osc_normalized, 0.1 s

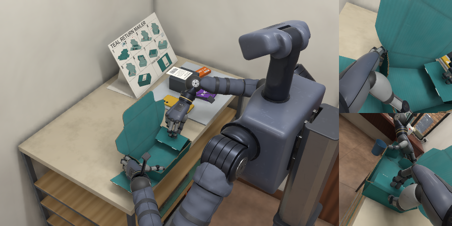R 455 -75 893, 0 20 -98, -4 98 20, 20, tips 15 29 124, 24 63 125, 7 66 125, -10 42 60, -22 41 54. L 460 113 870, 8 -86 -50, -99 -13 7, 96, tips 23 35 108, 21 -129 107, 4 -128 109, -12 -124 110, -29 -120 89. Base. Camera -254 873 1980, 48 -61 -64, -78 -62 0

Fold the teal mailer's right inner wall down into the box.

[-0.004, -0.002, 0.006, 0.013, 0.005, 0.007, 0.90, 0.000, 0.000, 0.000, 0.000, 0.000, 0.000, 0.000, 0.000, 0.000, 0.000, 0.000, 0.000, 0.000, 0.000, 0.000, 0.000, 0.000, 0.000, 0.000, 0.000, 0.000, -1.00, 0.000, 0.000, 0.000, 0.000, 0.000, 0.000, 0.000, 0.000, 0.000, 0.000, 0.000, 0.000, 0.000, 0.000, 0.000, 0.000, 0.000, 0.000]
